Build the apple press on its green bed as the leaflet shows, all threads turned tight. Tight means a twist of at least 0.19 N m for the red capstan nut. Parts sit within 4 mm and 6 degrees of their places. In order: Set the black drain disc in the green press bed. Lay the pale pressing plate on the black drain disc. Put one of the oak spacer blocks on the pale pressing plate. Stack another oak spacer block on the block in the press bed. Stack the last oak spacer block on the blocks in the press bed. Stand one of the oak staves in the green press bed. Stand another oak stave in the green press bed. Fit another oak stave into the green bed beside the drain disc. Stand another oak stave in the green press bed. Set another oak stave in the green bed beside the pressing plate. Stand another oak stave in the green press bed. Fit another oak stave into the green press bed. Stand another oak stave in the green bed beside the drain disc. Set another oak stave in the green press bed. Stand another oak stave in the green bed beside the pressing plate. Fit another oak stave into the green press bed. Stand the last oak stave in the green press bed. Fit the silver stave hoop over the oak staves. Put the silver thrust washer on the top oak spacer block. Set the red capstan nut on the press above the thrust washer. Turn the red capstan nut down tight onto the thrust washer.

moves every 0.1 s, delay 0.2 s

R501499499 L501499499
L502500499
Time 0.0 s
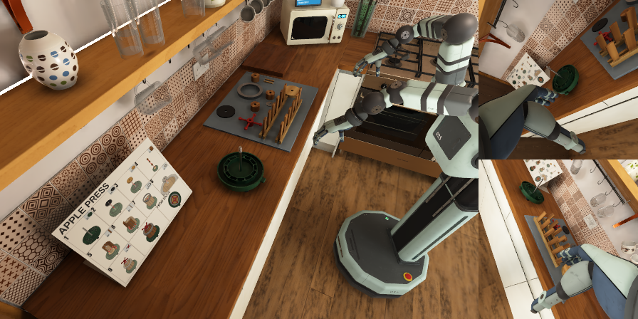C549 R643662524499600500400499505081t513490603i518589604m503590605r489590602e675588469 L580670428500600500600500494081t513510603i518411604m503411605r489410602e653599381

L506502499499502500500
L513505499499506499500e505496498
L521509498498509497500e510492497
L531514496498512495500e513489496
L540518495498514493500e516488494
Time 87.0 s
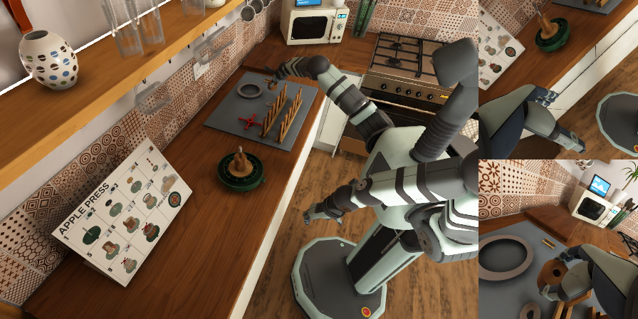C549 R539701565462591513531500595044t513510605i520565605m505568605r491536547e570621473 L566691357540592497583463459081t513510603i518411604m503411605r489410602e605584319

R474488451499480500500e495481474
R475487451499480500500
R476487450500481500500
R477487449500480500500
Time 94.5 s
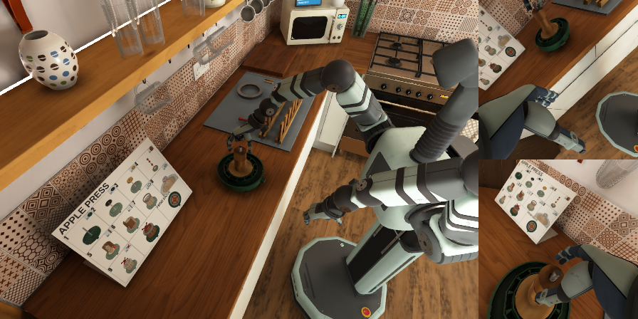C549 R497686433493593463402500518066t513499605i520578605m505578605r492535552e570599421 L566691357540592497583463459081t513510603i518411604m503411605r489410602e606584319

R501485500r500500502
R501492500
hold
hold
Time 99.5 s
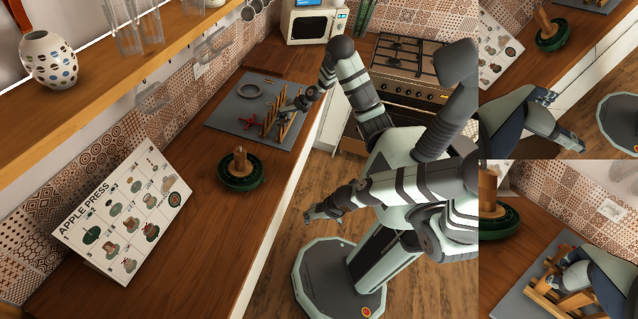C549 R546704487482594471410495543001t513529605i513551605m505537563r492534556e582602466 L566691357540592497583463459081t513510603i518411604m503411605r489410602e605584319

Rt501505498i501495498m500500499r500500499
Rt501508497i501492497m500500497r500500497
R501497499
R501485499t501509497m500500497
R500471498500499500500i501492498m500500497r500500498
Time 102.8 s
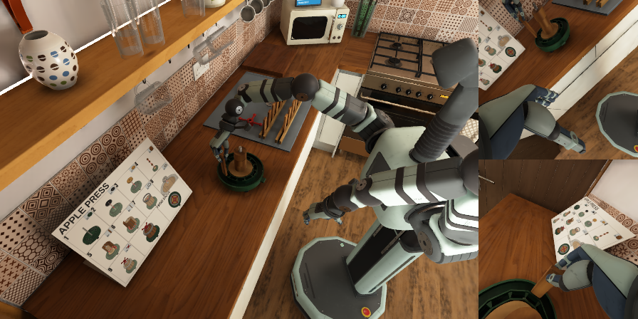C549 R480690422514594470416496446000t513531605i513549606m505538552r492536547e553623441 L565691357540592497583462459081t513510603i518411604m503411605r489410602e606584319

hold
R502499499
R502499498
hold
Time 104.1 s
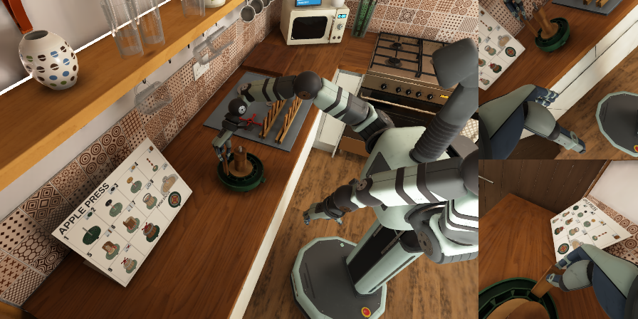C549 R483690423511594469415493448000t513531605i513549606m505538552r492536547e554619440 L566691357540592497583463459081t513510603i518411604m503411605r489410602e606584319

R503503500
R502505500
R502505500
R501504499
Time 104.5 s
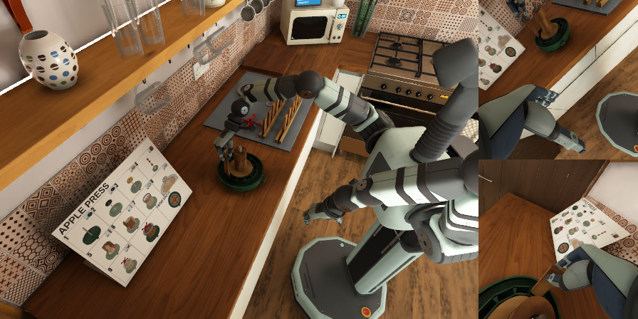C549 R484692424510595469415493449000t513531605i513549606m505538552r492536547e555619439 L566691357540592497583463459081t513510603i518411604m503411605r489410602e605584319

R502504499
R502505499
R502505499
R501505499
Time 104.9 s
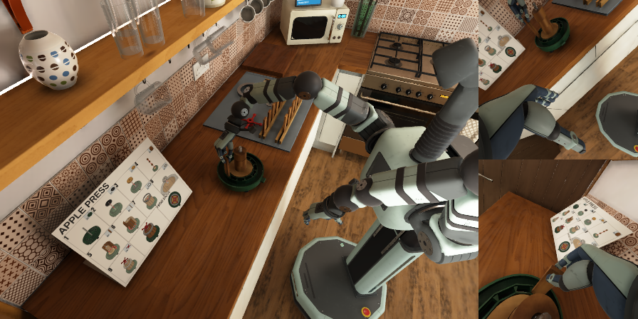C549 R484694424510595469414493449000t513531605i513549606m505538552r492536547e554620439 L566691357540592497583463459081t513510603i518411604m503411605r489410602e605584319

R501505499
R501505500
R502504500
R502503499
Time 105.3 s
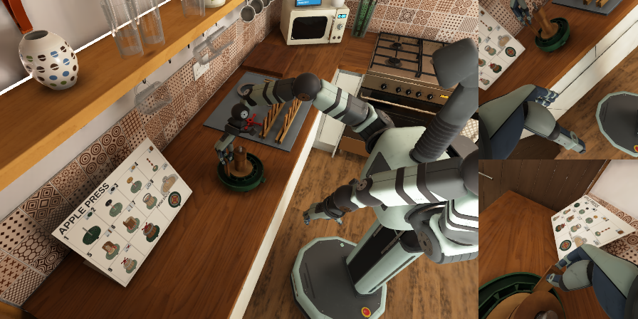C549 R484697424511595469414493449000t513531605i513549606m505538552r492536547e553621439 L566691357540592497583463459081t513510603i518411604m503411605r489410602e606584319

hold
hold
hold
R501500499t501504499i501496499
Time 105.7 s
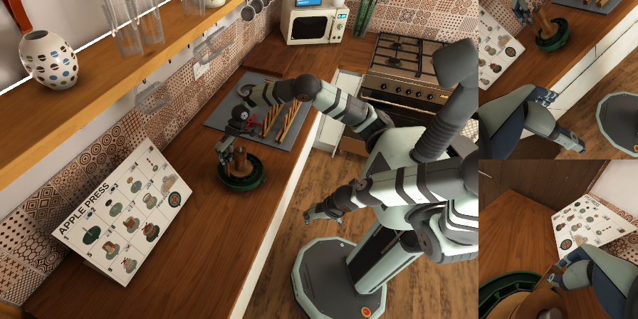C549 R484698424510595469414493449000t513531605i513549606m505538552r492536547e553622439 L566691357540592497583463459081t513510603i518411604m503411605r489410602e606584319

Rt500501500i500499500
Rt500499500i500501500
hold
R502498500t500499500i500501500
Rt500499500i500501500
R501496499t500494500i499505500m500500501
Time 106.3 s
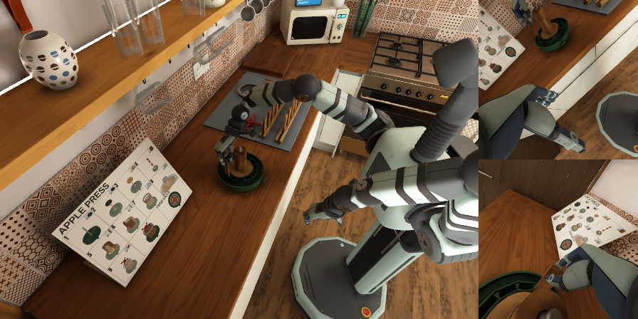C549 R484698424510595469414493449002t513529605i513551606m505538552r492536547e553622439 L566691357540592497583463459081t513510603i518411604m503411605r489410602e605584319

R501494499t500491500i499508500m500500502r500499504
R501483499500502501500t500491500m500499506
R502471500500504501500m500497505r500499504
R503460501500509500500m500499506r500499505
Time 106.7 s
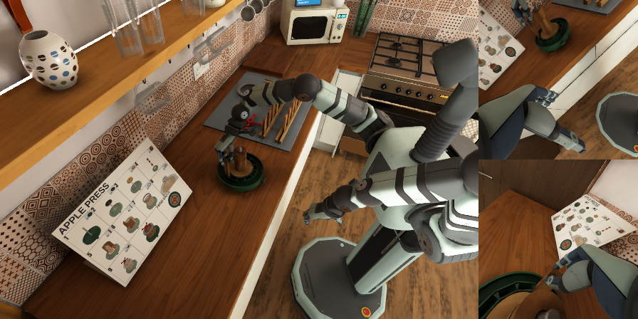C549 R484696424510595469414493449011t513523605i512556606m506538554r492535549e554620439 L566691357540592497583462459081t513510603i518411604m503411605r489410602e606584319

R504457506500513499500m500501503
R506469521500516499500m500501503r500499504
R508485537499516500500r500500502
R510499548499515500500
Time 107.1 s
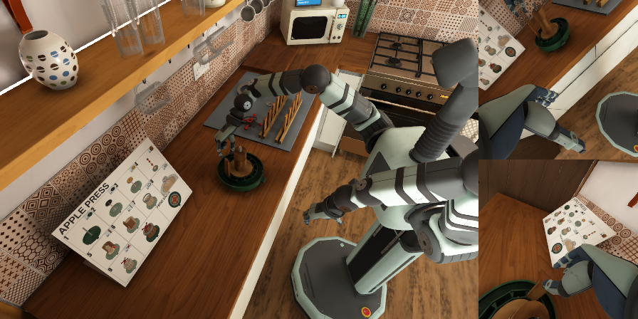C549 R485680427505594468407493464016t513519605i512559606m506537560r492534554e561608437 L566691357540592497583463459081t513510603i518411604m503411605r489410602e606584319

R511506552500514500500m500500502
R512509552500514499500
R515509550500514499500
R519508548500515500500
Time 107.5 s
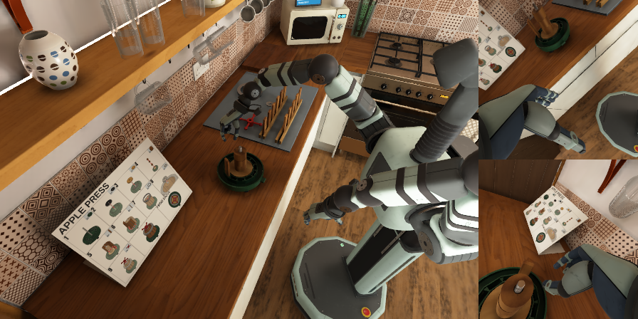C549 R488681446499594466402493482016t513519605i512559606m506537562r492534556e565606444 L566691357540592497583462459081t513510603i518411604m503411605r489410602e605584319

R524508546500515500500
R528508544500515499500e507498512
R531509542500515499500
R535509539500514500500
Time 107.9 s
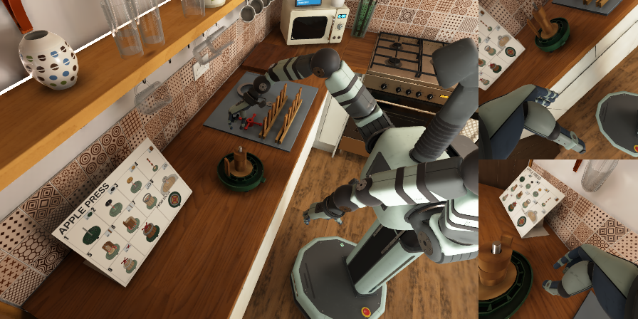C549 R496685466493594466400494504016t513519605i512559606m506537563r492534556e569605451 L566691357540592497583463459081t513510603i518411604m503411605r489410602e605584319

R538508536500514500500
R540508534500514499500
R541508532500514499500
R538508529500513500500
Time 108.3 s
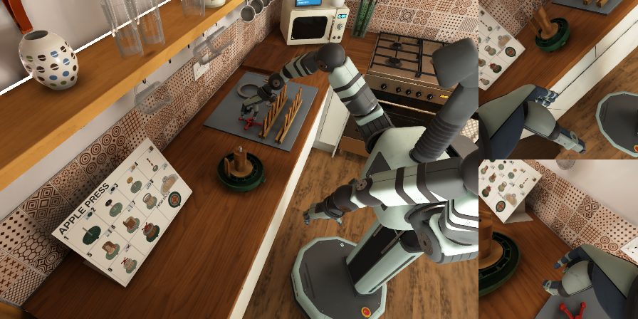C549 R510689482487594468403495524016t513519605i512559606m506537563r492534556e574602455 L566691357540592497583462459081t513510603i518411604m503411605r489410602e605584319

R533508525500511500500
R522510516500507499500
R512513508500504499500
R504509502
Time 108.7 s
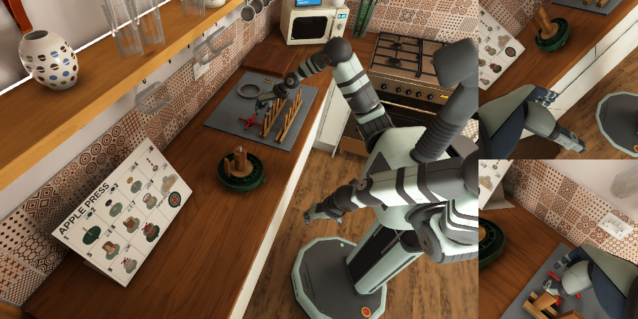C549 R525693494482594471409495541016t513519605i512559606m506537563r492534556e578602460 L566691357540592497583463459081t513510603i518411604m503411605r489410602e605584319

hold
hold
hold
hold
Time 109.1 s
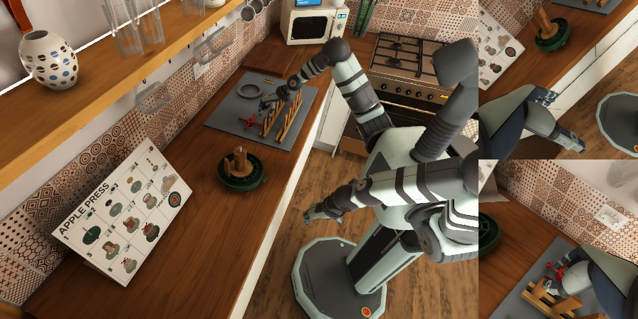C549 R526696496482594471410496543016t513519605i512559606m506537563r492534556e578603462 L565691357540592497583462459081t513510603i518411604m503411605r489410602e605584319

hold
hold
hold
hold
R501499499
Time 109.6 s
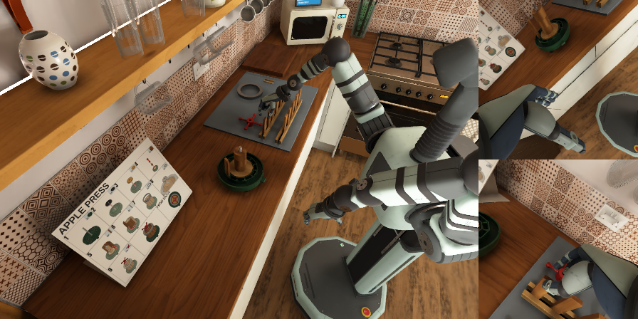C549 R526696496482594471410496543016t513519605i512559606m506537563r492534556e578603462 L566691357540592497583463459081t513510603i518411604m503411605r489410602e605584319

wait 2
R501508499t500505500i501494500
R501516500t500506500i501492500
R501518500t500506500i501492500
R502515500t500505500i501492500
R502509499t500505500i501493500
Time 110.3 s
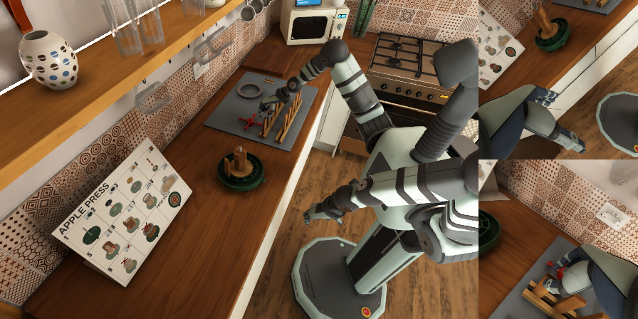C549 R526700496482594471410496543009t513523605i513554606m506537563r492534556e576606464 L566691357540592497583463459081t513510603i518411604m503411605r489410602e605584319

Rt500505499i501492499
Rt500506500i501493499
R501498499t500504499i500494498m500500499
Rt500509497i501491496m500500497r500500498
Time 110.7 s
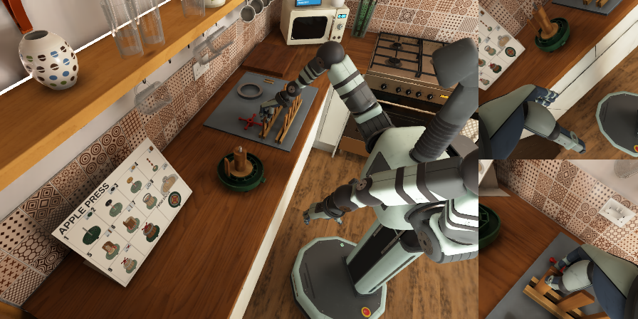C549 R526704496482594471410496543002t513527605i514547606m506537563r492534556e576608465 L566691357540592497583462459081t513510603i518411604m503411605r489410602e605584319

Rt501510496i502490496
Rt501512496i502489496m500500497r500500497
Rt501511497m500500497
R501497499t501510497r500500498
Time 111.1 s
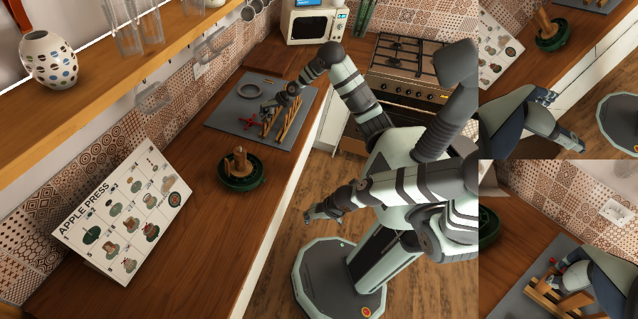C549 R526704496482594471410496543001t513528605i514546606m506537560r492534554e575608465 L566691357540592497583463459081t513510603i518411604m503411605r489410602e605584319

R501486499
R500474498500499500500m500500497r500500498
R492469494500496500500
R482472489500494500500
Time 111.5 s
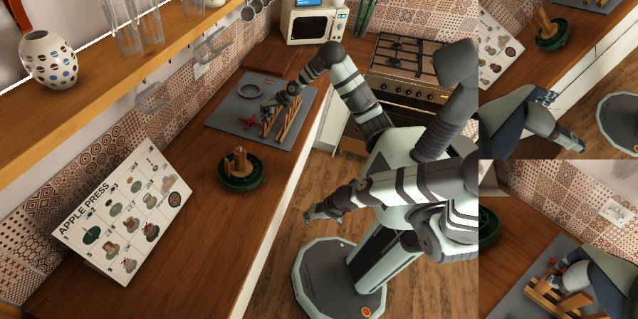C549 R526701496482594471410496543000t513528605i514546606m506537558r492534552e577605463 L566691357540592497583462459081t513510603i518411604m503411605r489410602e605584319

R468482482500492500500m500500498r500500498
R458492478500492500500e482508488
R453498475500491500500
R453498472500491500500m500501498r500501498
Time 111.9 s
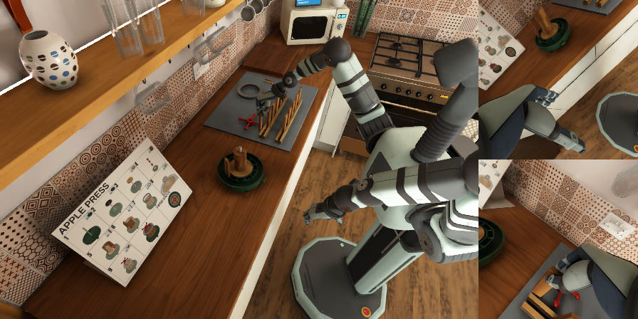C549 R516691491485594469406496534001t513528605i514546606m506537554r492534550e574604458 L566691357540592497583463459081t513510603i518411604m503411605r489410602e605584319

R456497468501491500500
R460496464501491501500
R465497460500491501500
R469497456500491500500r500501499
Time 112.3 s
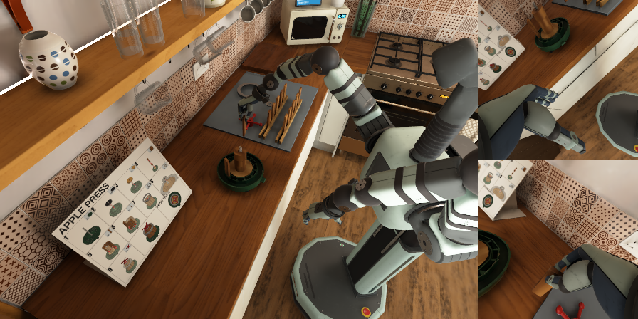C549 R497691479489594468402496522001t513528605i514546606m506538552r492535547e566609453 L565691357540592497583462459081t513510603i518411604m503411605r489410602e605584319

R474497453500491500500
R478497450500491500500
R481497449500491500500
R483497449500492500500
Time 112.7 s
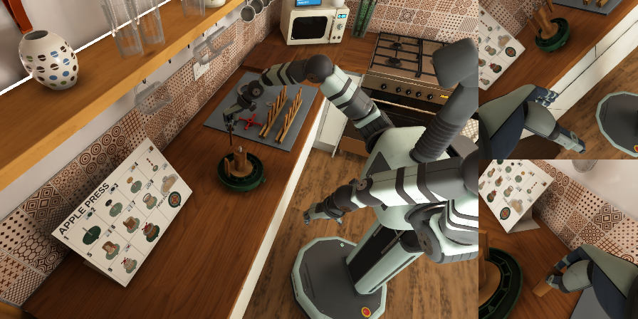C549 R484690461494594467400496509001t513528605i514546606m506538552r492536547e561611446 L566691357540592497583463459081t513510603i518411604m503411605r489410602e606584319

R488498452500493501500
R494500456500495501500
R500501466
R503500476
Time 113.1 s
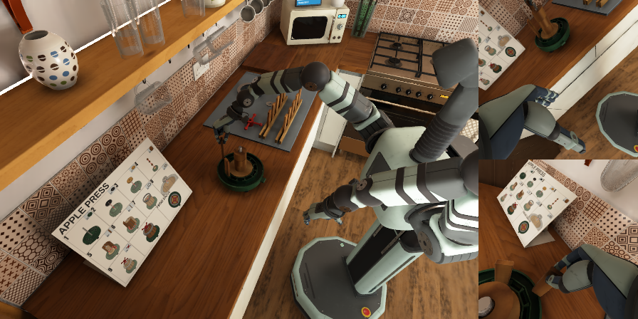C549 R477689441497594466400496498001t513528605i514546606m506538552r492536546e559612437 L566691357540592497583462459081t513510603i518411604m503411605r489410602e606584319

R504499488
hold
hold
hold
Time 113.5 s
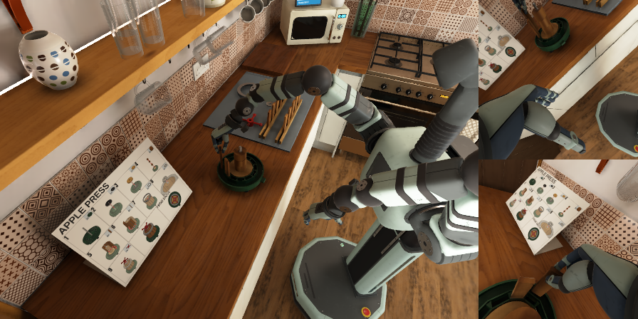C549 R477690432498594466400496497001t513528605i514546606m506538552r492536546e559611433 L566691357540592497583463459081t513510603i518411604m503411605r489410602e606584319

hold
hold
hold
R503500499501500500500
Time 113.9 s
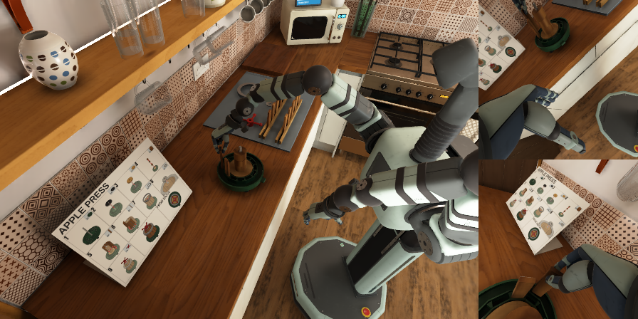C549 R477690432498594466400496496001t513528605i514546606m506538552r492536546e559611433 L566691357540592497583463459081t513510603i518411604m503411605r489410602e606584319

R506500499502501500500
R507500498502502499500
R507500498e500499490
R506502499501501500500e499501492
R504504499501501500500
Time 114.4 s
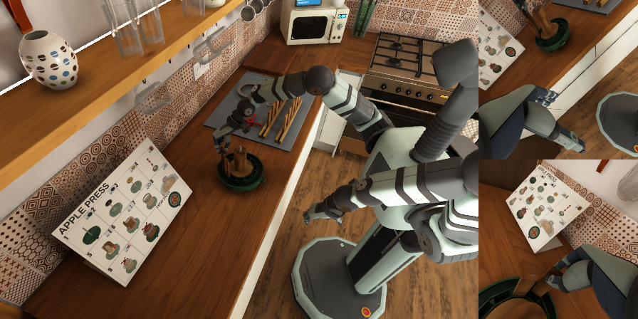C549 R479690432498595468400497498001t513528605i514546606m506538552r492536546e560610430 L566691357540592497583463459081t513510603i518411604m503411605r489410602e605584319

R502504499
R502505499
R502505500
R501505500
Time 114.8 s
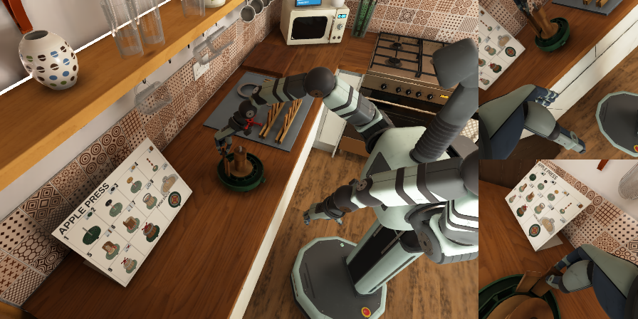C549 R480692432498595469400497499001t513528605i514546606m506538552r492536546e559610429 L566691357540592497583462459081t513510603i518411604m503411605r489410602e605584319

R501505499t502511497
R501505499
R502505499
R501505499
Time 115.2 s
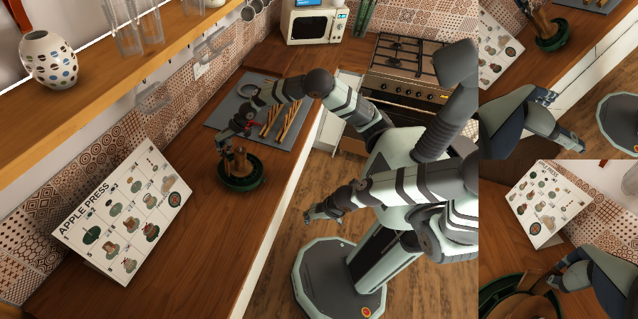C549 R480695432498595469400497499001t513528605i514546606m506538552r492536546e558612429 L566691357540592497583463459081t513510603i518411604m503411605r489410602e605584319

R501505499
R501504500
R502502500
hold
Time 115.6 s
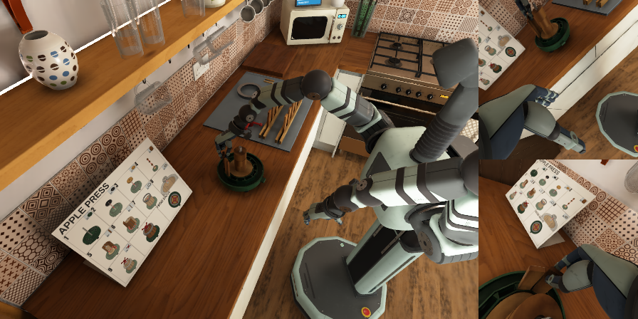C549 R480697432498595469400497499001t513528605i514546606m506538552r492536546e557613429 L566691357540592497583463459081t513510603i518411604m503411605r489410602e605584319

hold
R501499499
Rt501508498i501492498
R501500499t500503499i500497499
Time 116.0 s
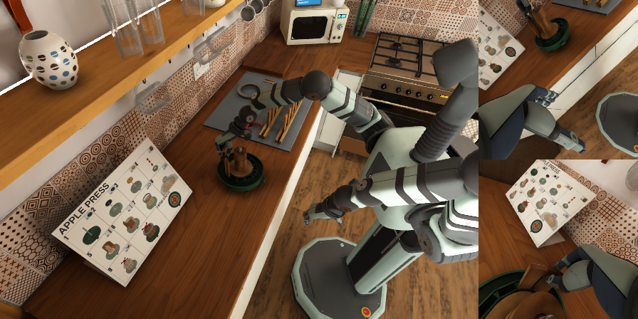C549 R480698432498595469400497499001t513528605i514546606m506538552r492536546e557613429 L566691357540592497583463459081t513510603i518411604m503411605r489410602e605584319

Rt500499500i500500499
Ri500500499
Rt501500500i500502500
R501498500t500501500i500503500
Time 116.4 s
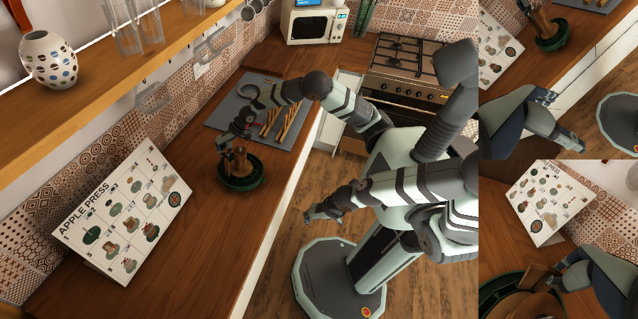C549 R480698432498595469400497499003t513525605i514545606m506538552r492536546e557613429 L566691357540592497583463459081t513510603i518411604m503411605r489410602e605584319

R501497500t500499499i499508500
R501497499t500495499i499513498m500499503r500499503
R502494499t500492499i499518498m500498506r500498505
R502482499500501500500t500493500i500510499m500499504r500498507
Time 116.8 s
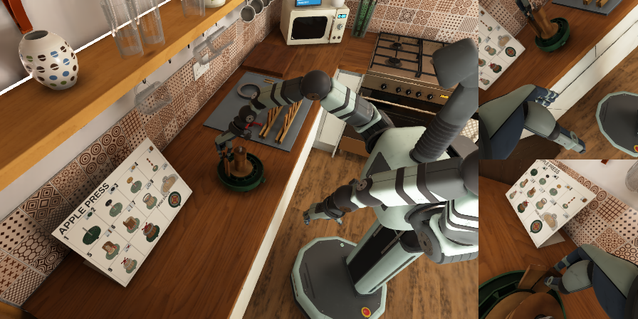C549 R480697432498595469400497499007t513524605i513550606m506538553r492536547e557613429 L566691357540592497583463459081t513510603i518411604m503411605r489410602e605584319

R502467500500502500500t500497500m500500505
R506457503500505501500t500501500i500498501m500500505r500500504
R512456509500507501500
R524471522500507500500
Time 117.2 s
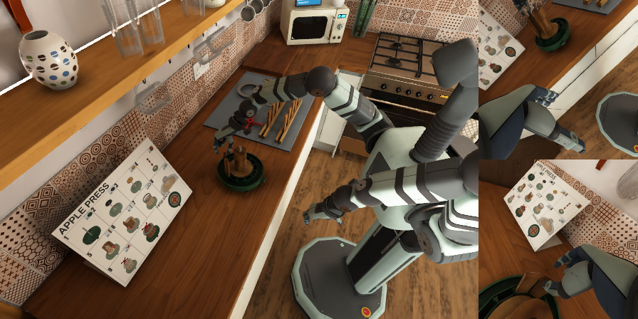C549 R481686432496595469400497502017t513518604i513560605m506536559r492534554e562606428 L565691357540592497583462459081t513510603i518411604m503411605r489410602e605584319

R536490533499507500500
R542504540499507500500
R542507541499506500500
R542508540500506500500
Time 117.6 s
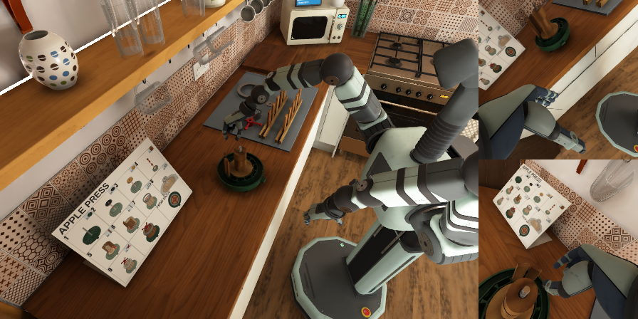C549 R493680444493595469401497513015t513520604i513559606m506536562r492534555e571598430 L566691357540592497583463459081t513510603i518411604m503411605r489410602e605584319

R543508539500506500500e511494518
R543508539500506500500
R542508539499506501500
R542508539499507501500
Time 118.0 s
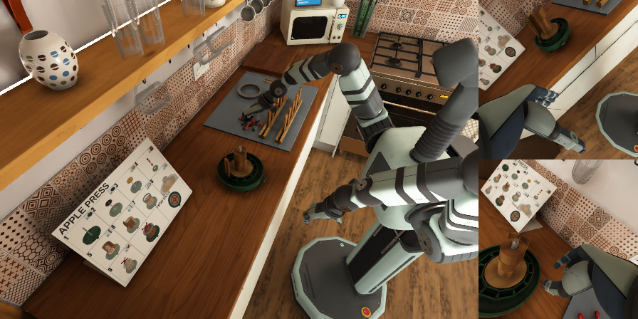C549 R511684461490595470402496522015t513520604i513559606m506536562r492534555e577595438 L566691357540592497583462459081t513510603i518411604m503411605r489410602e605584319

R543509539500507500500
R543508539500506500500
R543508539500506500500e512503529
R543508539500506500500e505508525
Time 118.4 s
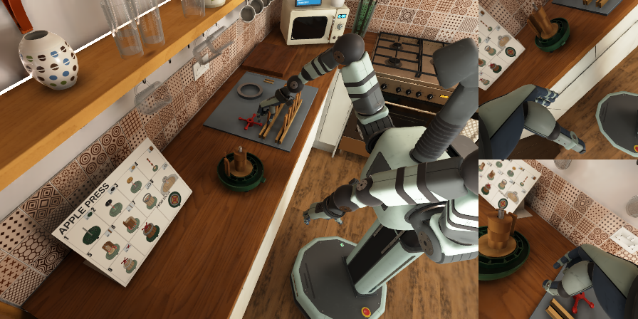C549 R528687478486594470405495531015t513520604i513559606m506536562r492534555e584594451 L566691357540592497583463459081t513510603i518411604m503411605r489410602e605584319

R542508538500506500500e503510524
R539508536499506500500e500513524
R535509532499505500500e502513525
R525512522500504500500
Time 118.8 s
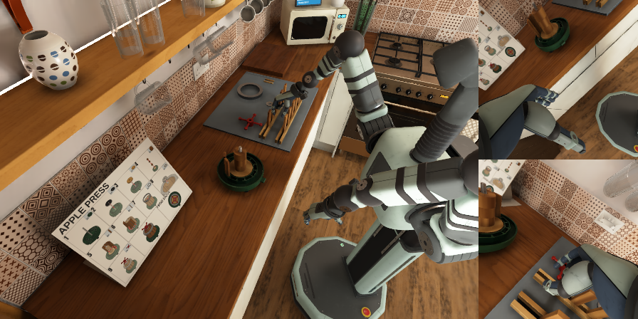C549 R545691494483594471408495539015t513520604i513559606m506536562r492534555e586597461 L566691357540592497583463459081t513510603i518411604m503411605r489410602e605584319

R514512511
R506508503
hold
hold
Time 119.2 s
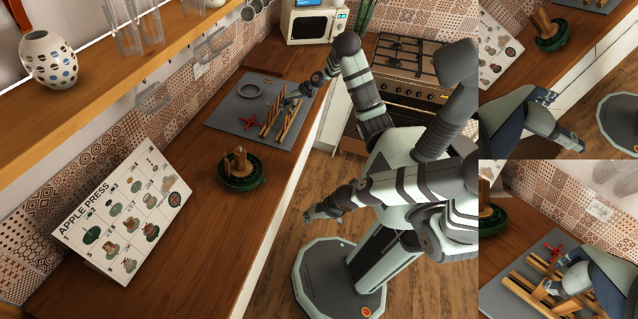C549 R552696500482594471410495543015t513520604i513559606m506536562r492534555e587601468 L566691357540592497583463459081t513510603i518411604m503411605r489410602e605584319

R501499499
hold
hold
hold
